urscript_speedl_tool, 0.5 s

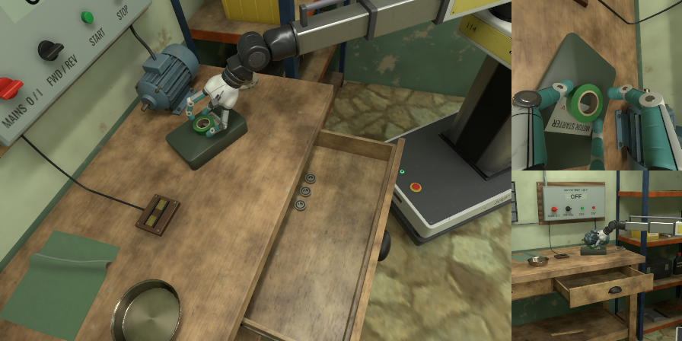R -256 641 643, -72 67 -18, -54 -37 76, 66, tips 0 -47 146, 23 14 143, -41 26 147. Camera 882, -12 81 57, 99 15 0

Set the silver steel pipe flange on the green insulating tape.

speedl(in_tool([0.002, 0.001, -0.003, -0.01, 0.01, 0.00]), a=5)
rq_move(87)
set_thumb([0.000, -0.005, 0.000])
set_index([0.024, 0.013, 0.001])
set_middle([-0.003, 0.001, 0.001])
